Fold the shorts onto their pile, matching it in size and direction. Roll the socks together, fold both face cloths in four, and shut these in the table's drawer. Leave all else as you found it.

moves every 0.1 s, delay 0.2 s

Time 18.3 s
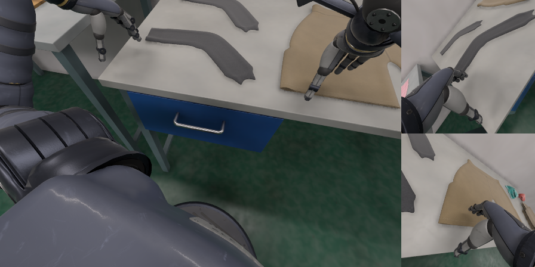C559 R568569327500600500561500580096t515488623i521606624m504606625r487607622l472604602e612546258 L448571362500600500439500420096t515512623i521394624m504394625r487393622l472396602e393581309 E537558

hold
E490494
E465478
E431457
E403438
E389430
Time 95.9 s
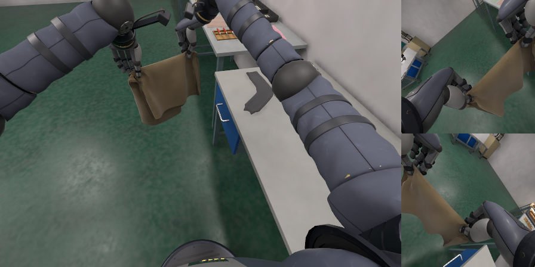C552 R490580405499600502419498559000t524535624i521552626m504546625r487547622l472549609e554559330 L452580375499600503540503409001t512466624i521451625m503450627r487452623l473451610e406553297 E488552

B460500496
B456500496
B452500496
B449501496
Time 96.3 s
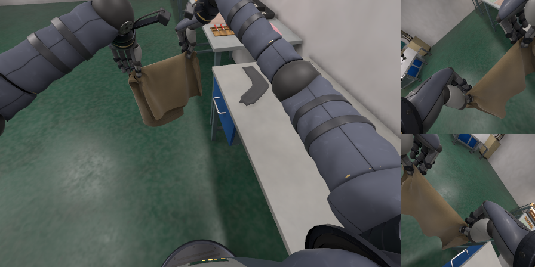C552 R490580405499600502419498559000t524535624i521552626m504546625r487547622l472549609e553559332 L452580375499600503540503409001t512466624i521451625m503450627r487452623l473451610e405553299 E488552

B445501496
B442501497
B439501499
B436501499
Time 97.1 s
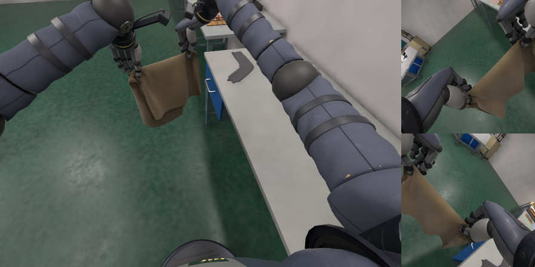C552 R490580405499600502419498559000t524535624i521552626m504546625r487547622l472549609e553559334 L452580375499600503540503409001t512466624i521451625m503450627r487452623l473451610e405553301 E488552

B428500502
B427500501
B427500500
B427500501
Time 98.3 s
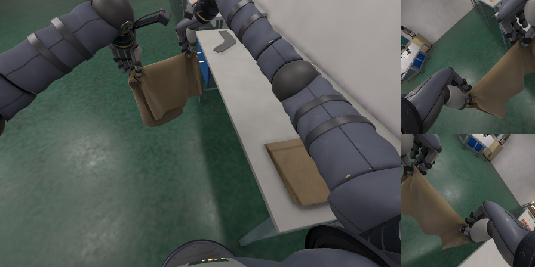C552 R490580405499600502419498559000t524535624i521552626m504546625r487547622l472549609e553559334 L452579375499600503540503409001t512466624i521451625m503450627r487452623l473451610e405553301 E488552

B441500500
B444500500
B447500501
B451500501
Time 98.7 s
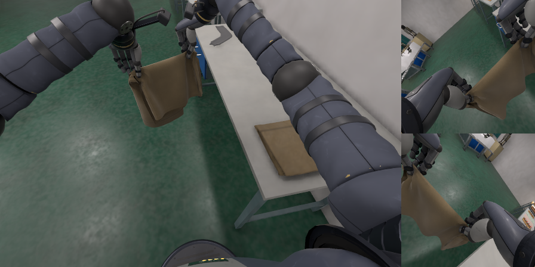C552 R490580405499600502419498559000t524535624i521552626m504546625r487547622l472549609e553559334 L452579375499600503540503409001t512466624i521451625m503450627r487452623l473451610e405553301 E488552

B454500500
B458500500
B463500500
B467500500
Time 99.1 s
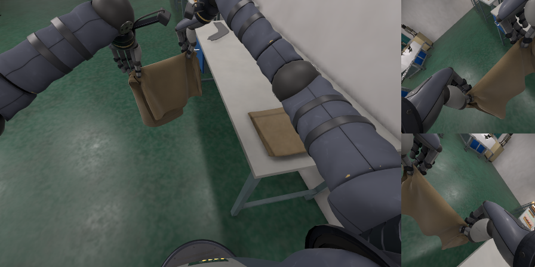C552 R490580405499600502419498559000t524535624i521552626m504546625r487547622l472549609e553559333 L452579375499600503540503409001t512466624i521451625m503450627r487452623l473451610e405553300 E488552

B471500500
B476500500
B481500500
B485500500
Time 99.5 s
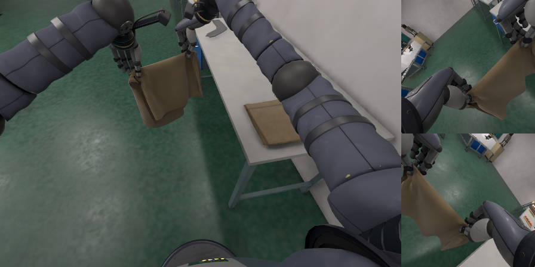C552 R490580405499600502419498559000t524535624i521552626m504546625r487547622l472549609e554559331 L452579375499600503540503409001t512466624i521451625m503450627r487452623l473451610e406553298 E488552

B490500501
B495500501
B499500498
B499500491
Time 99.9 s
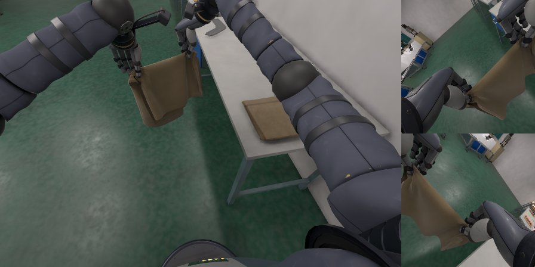C552 R490580405499600502419498559000t524535624i521552626m504546625r487547622l472549609e553559331 L452579375499600503540503409001t512466624i521451625m503450627r487452623l473451610e406553298 E488552

B498500481
B497500472
R504498499 L503498498 B495501463
L503499499 B494501455
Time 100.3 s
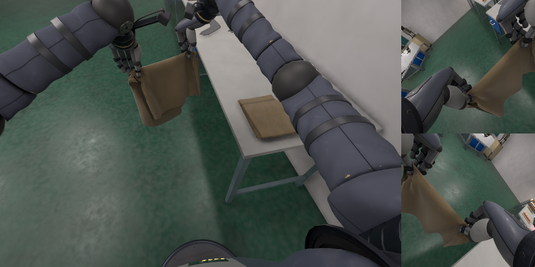C552 R490580405499600502419498559000t524535624i521552626m504546625r487547622l472549609e553559331 L452580375499600503540503409001t512466624i521451625m503450627r487452622l473451610e405553296 E488552

R503499500 B493501448
B492501441
L501499499 B491501435
R503499499 B491501431
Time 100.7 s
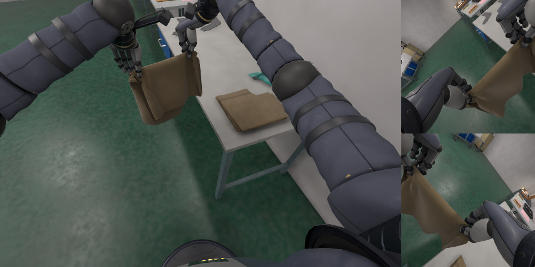C552 R490580405499600502419498559000t523535624i521552626m504546625r487547622l472549609e554559331 L453580375499600503540503409001t512466624i521451625m503450627r487452622l473451610e406553297 E488552

B490501427
R502499499500501500500 Lt509453473 B490501424
Ri496470484 B490501422
B490501421
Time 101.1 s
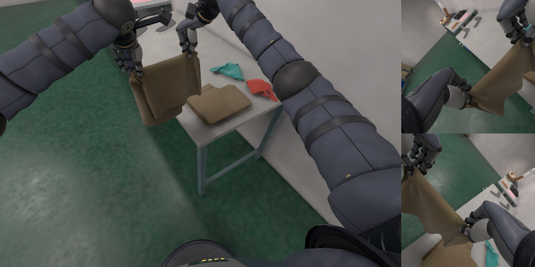C552 R491580405499600502419498559000t523535624i521552626m504546625r487547622l472549609e550559332 L453580375499600503540503409001t512466625i521451625m503450627r487452622l473451610e404553295 E488552

L500499499 B489501421
B490501423
B490501426
B491501429
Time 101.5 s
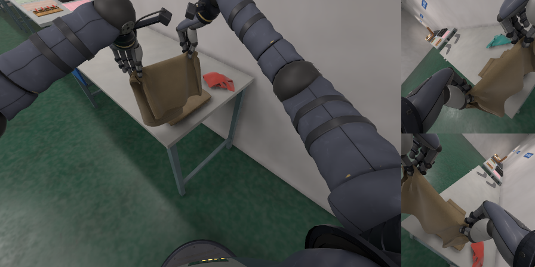C552 R491580405499600502419498559000t523535624i522552626m503547626r487547622l472549609e551559332 L453580375499600503541503409001t513466625i521451625m503450627r487452622l473451610e404553295 E488552

B491501433
B492501439
R499499499 B493501445
B494501452
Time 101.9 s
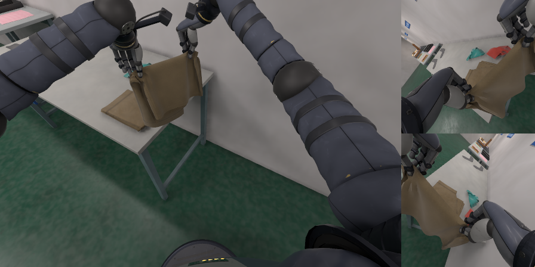C552 R491580405498600502419498559000t522535624i522552626m503547626r487547622l472549609e554560330 L453580375499600503541503409001t513466625i521450625m503450627r487452622l473451610e406553298 E488552

R498499500 L498499499 B495501460
B496501469
L498499499 B497501477
R498499499 L498499499 B498501486
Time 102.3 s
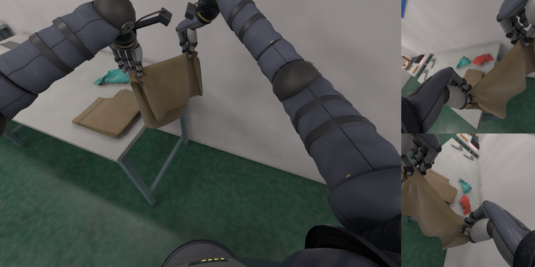C552 R490580405498600502419498559000t522535624i522552626m503547626r487547622l472549609e552559331 L453580375499600503541503409001t514466625i521450625m503450627r487453622l473451610e405553297 E488552

R498499499 L498499499 B500501495
B506501504
B514501513
B523501519
